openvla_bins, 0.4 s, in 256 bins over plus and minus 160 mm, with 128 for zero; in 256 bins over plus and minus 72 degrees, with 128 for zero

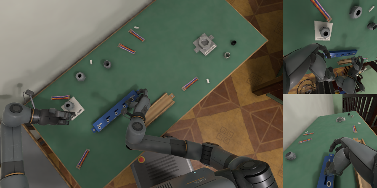R -35 9 1027, -47 -38 79, 81 -54 23, 20, tips 17 21 108, 26 72 109, 6 44 75, -13 40 67. L -293 93 923, 100 6 -1, 0 -20 -98, 16, tips 17 -24 107, 26 -68 109, 6 -44 75, -13 -41 66. Camera 1057, -1 -18 -98

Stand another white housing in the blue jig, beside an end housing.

158 110 95 143 140 89 53 128 128 128 128 128 128 128 128 128 128 128 128 128 128 128 128 128 128 43 128 128 128 128 128 128 128 128 128 128 128 128
